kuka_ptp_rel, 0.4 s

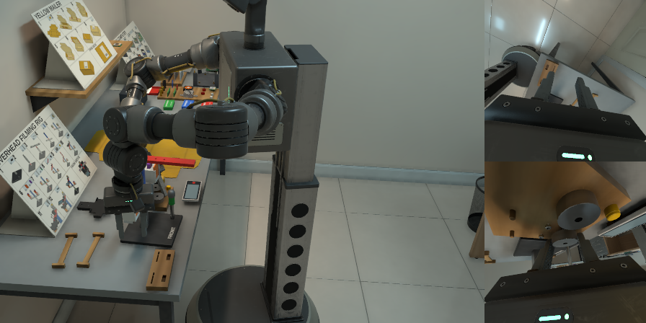R joints 70 23 -107 102 -39 7 44, 365 -7 40, -33 58 -74, -87 -49 0, 45. L joints 131 64 -134 117 -77 13 -130, 419 461 257, 0 0 -100, 100 4 0, 42. Torso joints 772. Base. Camera 338 1418 1002, -16 -85 -50, -99 16 4

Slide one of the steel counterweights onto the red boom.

R: PTP_REL {A1 7.08, A2 0.84, A3 3.86, A4 -0.58, A5 -4.70, A6 7.12, A7 3.51}
R: GRIP(35.5)
L: PTP_REL {A1 -0.05, A2 0.01, A3 -0.03, A4 -0.11, A5 0.03, A6 0.00, A7 -0.11}
